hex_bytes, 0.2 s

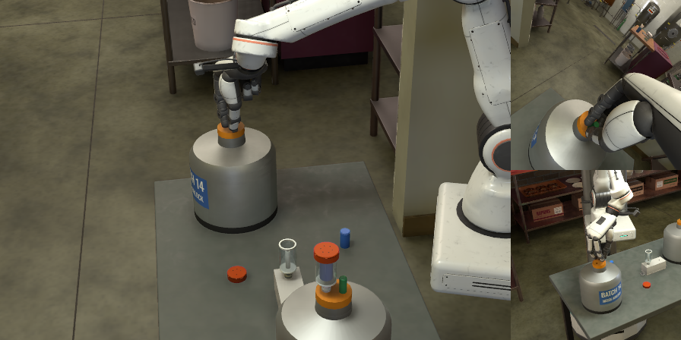R -89 916 1641, -2 100 3, -28 -4 96, 0, tips 21 55 176, 34 74 178, 9 78 177, -14 59 85, -31 57 77. Base. Camera 1946, -2 54 84, 100 4 0

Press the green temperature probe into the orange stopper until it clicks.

7F47F586E800800800FF98088587D67F47DA7F07F97D47E58028087E17F68087E8800800800
